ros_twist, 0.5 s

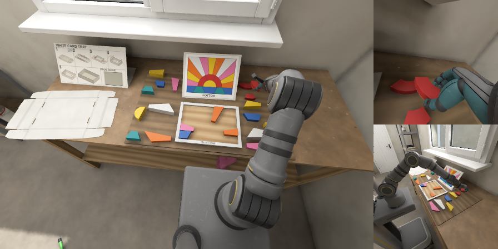R 642 -161 77, 31 25 -92, 72 -69 6, 30, tips 13 17 104, 17 60 106, 3 59 105. Base. Camera 7 165 692, 51 5 -86, 10 -100 0

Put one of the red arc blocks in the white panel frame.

twist: {linear: {x: -0.096, y: 0.087, z: 0.005}, angular: {x: 0.00, y: -0.01, z: 1.30}}
gripper: {position: 0.015}
thumb: {thumb_x: 0.000, thumb_y: 0.000, thumb_z: 0.000}
index: {index_x: 0.000, index_y: 0.000, index_z: 0.000}
middle: {middle_x: 0.000, middle_y: 0.000, middle_z: 0.000}
cmd_vel: {linear: {x: 0.000, y: 0.000}, angular: {z: 0.000}}
